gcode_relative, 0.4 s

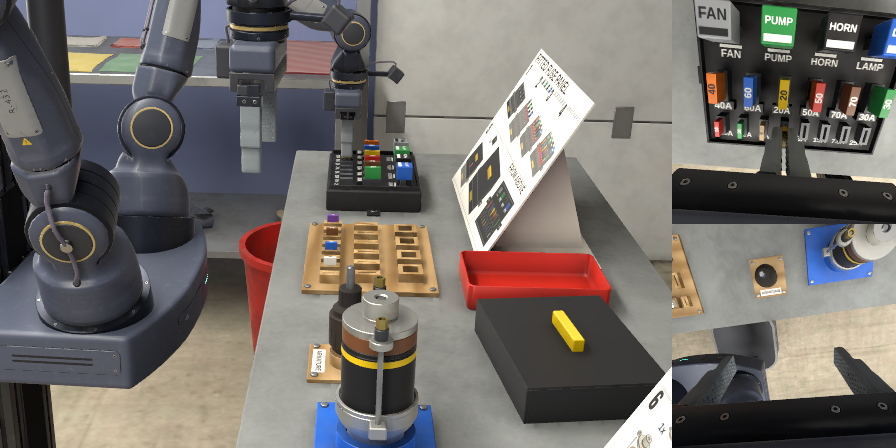R 325 -328 291, 0 0 -100, 0 -100 0, 110. L 384 385 78, 0 0 -100, 5 -100 0, 4. Base. Camera 477 -1353 596, -6 93 -36, 100 7 2

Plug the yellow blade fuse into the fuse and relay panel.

T1 G91 G1 X-0.3 Y-0.3 Z0.0
T2 G91 G1 X-0.3 Y0.2 Z-10.5 A0.0 B0.0 C0.0 S0.1
